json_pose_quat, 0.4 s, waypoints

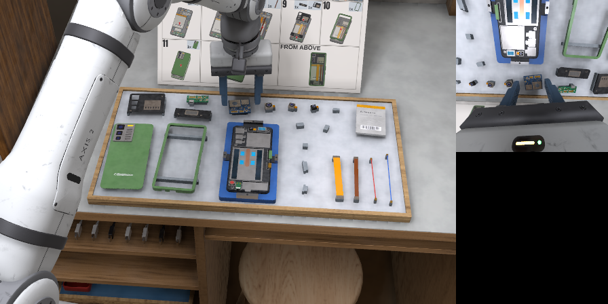R 674 -172 54, -1 0 -100, -23 97 0, 52. Base. Camera -281 -346 912, 68 14 -72, 19 -98 -1
{"arm": {"position": [0.674, -0.172, 0.054], "rotation": [0.004, 0.116, -0.993, 0.002], "gripper": 0.052}, "base": [0.000, 0.000, 0.000]}

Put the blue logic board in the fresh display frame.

{"arm": {"position": [0.680, -0.167, 0.047], "rotation": [0.002, 0.123, -0.992, 0.001]}}
